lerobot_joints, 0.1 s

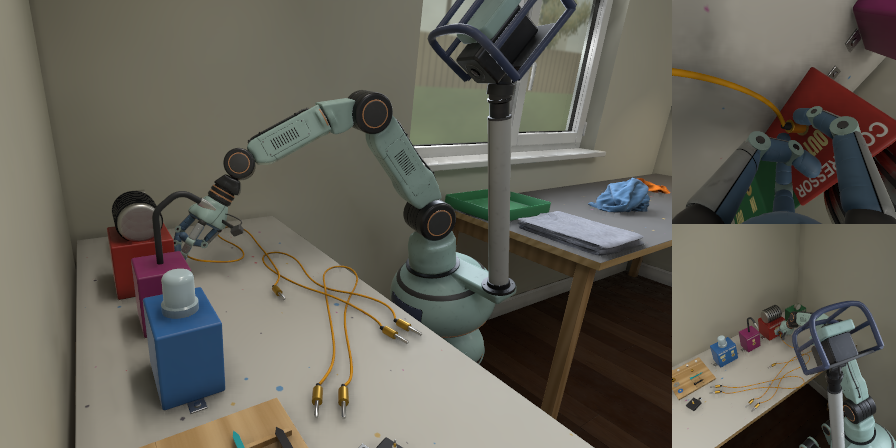R joints 12 18 87 21 29 -29, 664 -96 851, 57 2 -82, 82 4 57, 31, tips 0 28 102, 18 10 146, -19 11 147. Torso joints 49. Base. Camera 833 855 1243, -50 -81 -32, -86 51 4
{"j1.pos": 11.9, "j2.pos": 18.0, "j3.pos": 86.8, "j4.pos": 21.3, "j5.pos": 29.3, "j6.pos": -29.1, "grip.pos": 22, "thumb_x.pos": 0.0, "thumb_y.pos": 28.3, "thumb_z.pos": 102.0, "index_x.pos": 18.4, "index_y.pos": 10.1, "index_z.pos": 146.5, "middle_x.pos": -18.8, "middle_y.pos": 10.7, "middle_z.pos": 146.7, "t1.pos": 49.2, "forward.pos": 0.0, "left.pos": 0.0, "turn_left.pos": 0.0}

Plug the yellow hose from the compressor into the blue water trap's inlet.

{"j1.pos": 12.0, "j2.pos": 16.8, "j3.pos": 87.5, "j4.pos": 21.1, "j5.pos": 29.8, "j6.pos": -28.9, "grip.pos": 22, "thumb_x.pos": 0.0, "thumb_y.pos": 28.2, "thumb_z.pos": 101.8, "index_x.pos": 18.7, "index_y.pos": 9.8, "index_z.pos": 146.3, "middle_x.pos": -18.4, "middle_y.pos": 10.5, "middle_z.pos": 146.0, "t1.pos": 49.2, "forward.pos": 0.0, "left.pos": 0.0, "turn_left.pos": 0.0}
